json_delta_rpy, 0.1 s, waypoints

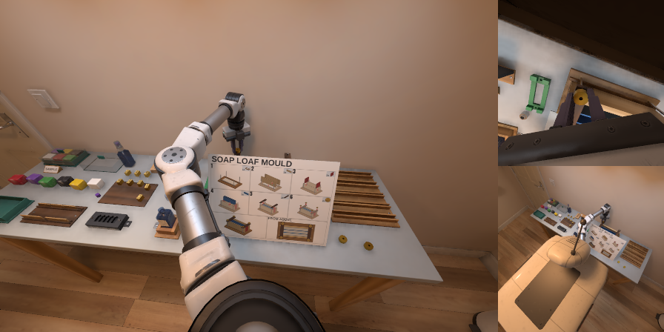R 887 124 990, -1 0 -100, 55 -83 -1, 24. Base. Camera 252 8 1486, 73 7 -68, 10 -100 0

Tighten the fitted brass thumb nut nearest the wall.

{"arm": {"position": {"x": 0.2, "y": -0.2, "z": 0.3}, "rotation": {"roll": -0.2, "pitch": -0.1, "yaw": -35.1}, "grip": 0.00}, "base": {"forward": -0.3, "left": -0.1, "turn_left": 0.0}}
